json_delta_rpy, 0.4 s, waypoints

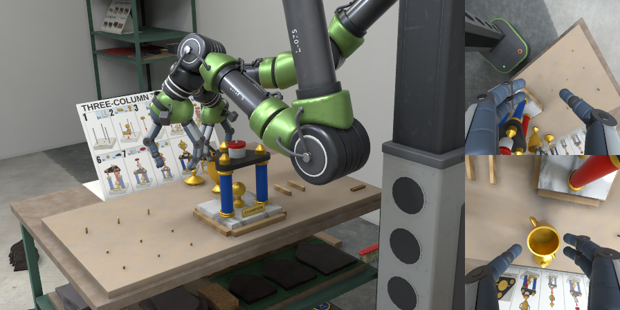R 608 23 138, 0 0 -100, -25 97 0, 65, tips 0 -42 145, 12 41 146, -12 40 146. L 346 296 244, 0 0 -100, 71 70 0, 53, tips 0 36 146, 12 -35 147, -12 -34 147. Base. Camera -659 840 638, 78 -54 -32, -58 -82 -4

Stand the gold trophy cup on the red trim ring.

{"right": {"position": {"x": -1.0, "y": -0.1, "z": -30.1}, "thumb": {"thumb_x": 0.0, "thumb_y": 0.3, "thumb_z": 0.0}, "index": {"index_x": 0.0, "index_y": 0.2, "index_z": -0.3}, "middle": {"middle_x": 0.0, "middle_y": 0.6, "middle_z": -0.3}}, "left": {"position": {"x": -0.1, "y": 0.0, "z": 0.0}, "thumb": {"thumb_x": 0.0, "thumb_y": 0.5, "thumb_z": 0.0}, "index": {"index_x": 0.0, "index_y": -0.7, "index_z": 0.2}, "middle": {"middle_x": 0.0, "middle_y": -0.1, "middle_z": 0.2}}, "base": {"forward": 0.2, "left": -0.2, "turn_left": 0.0}}
